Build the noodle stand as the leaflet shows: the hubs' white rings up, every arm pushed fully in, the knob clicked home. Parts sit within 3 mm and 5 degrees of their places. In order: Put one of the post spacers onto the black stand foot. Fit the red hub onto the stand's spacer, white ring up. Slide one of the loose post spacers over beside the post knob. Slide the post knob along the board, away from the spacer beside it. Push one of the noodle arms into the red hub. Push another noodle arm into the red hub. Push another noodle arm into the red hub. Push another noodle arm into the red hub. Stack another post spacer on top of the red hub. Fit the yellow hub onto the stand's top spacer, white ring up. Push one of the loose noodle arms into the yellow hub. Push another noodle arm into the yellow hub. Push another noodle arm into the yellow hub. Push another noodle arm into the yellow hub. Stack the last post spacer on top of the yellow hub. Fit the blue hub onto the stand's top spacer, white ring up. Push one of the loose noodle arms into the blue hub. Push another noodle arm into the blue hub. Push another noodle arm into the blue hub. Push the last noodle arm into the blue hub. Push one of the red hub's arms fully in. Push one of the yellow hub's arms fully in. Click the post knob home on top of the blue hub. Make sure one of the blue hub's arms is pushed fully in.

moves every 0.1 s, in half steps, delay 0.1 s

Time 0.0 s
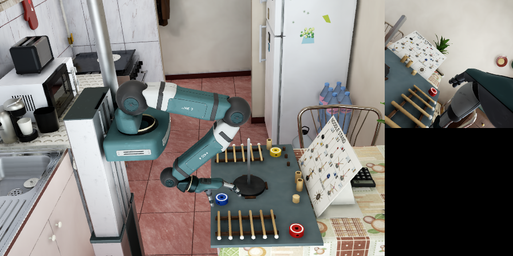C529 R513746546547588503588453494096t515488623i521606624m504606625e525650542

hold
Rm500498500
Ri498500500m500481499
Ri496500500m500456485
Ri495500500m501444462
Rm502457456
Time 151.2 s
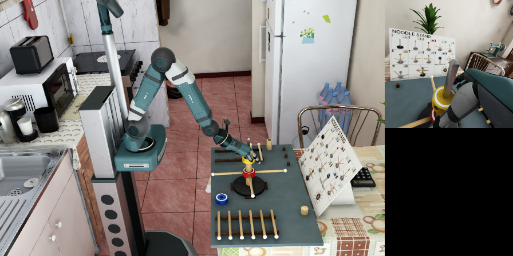C529 R545750618534587534573498432071t515488623i515605624m507543574e461630625

R456484450510522503500t500515500i500483497
R450496436520536506500t499512497i500486493
R453514431529546510500t500509491i501487484
R461526432535552511500t500512484i501488487
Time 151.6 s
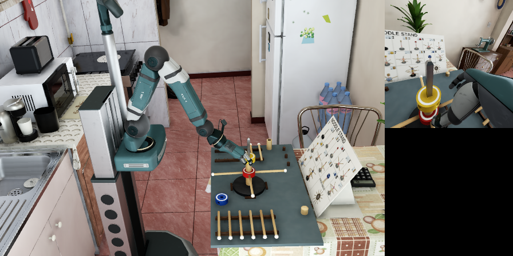C529 R537748608538586535561505421046t516504624i515587621m507543574e455627623

R464534434537556512500t501510486i502490491
R464534434535556511500t501511490i501491498
R462534433533556510500t501511496i501488500
R462534433533558510500i501495500
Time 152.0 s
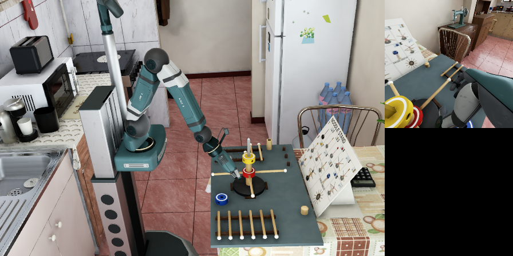C529 R530754595546579540526531409027t516517608i517573608m507543574e456628618

R462536433531560509500t501510499i501494499
R461534435530560511500
R461534437529560510500t500499500
R461534435527560509500t500503498i502490496m500500498
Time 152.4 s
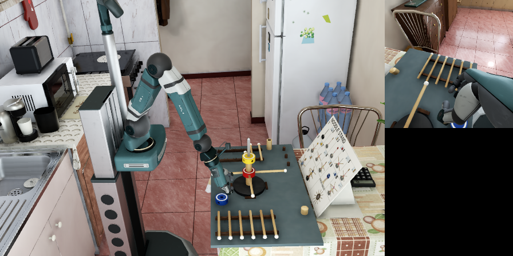C529 R523761582557574536484553417011t517528606i518564607m507543574e459631611

R463532436526560511500t500501500i500500501m500500501
R462532438526560511500i499501501
R462532438524562510500i499505502
R462534438523562512500
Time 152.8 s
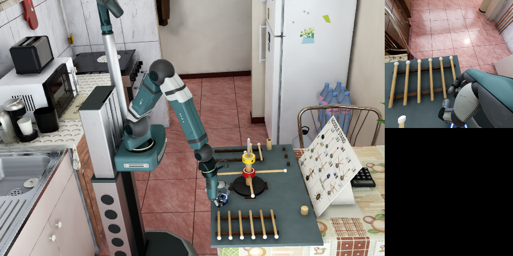C529 R516768569565573523448564444007t517530606i518561607m507543574e461635603

R464534439520560513500i500501500
R467534442519558512500
R472536450517552511500
R478536459512542511500
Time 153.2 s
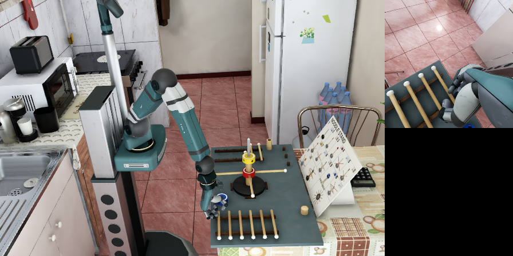C529 R509775556564576505425564483008t517530606i518563608m507543575e464641593

R486536475508526506500
R493532487503514504500
R497520496
hold
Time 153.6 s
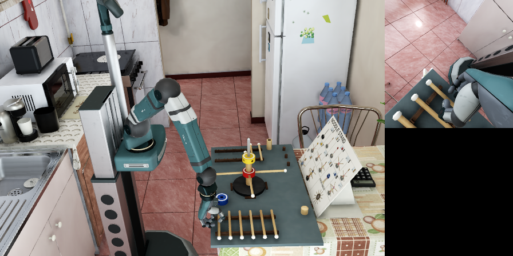C529 R505782550560580497420560504008t517530606i518563608m507543575e466648587

R500500500500500500500
hold
hold
R504512500500498500500
R507522499
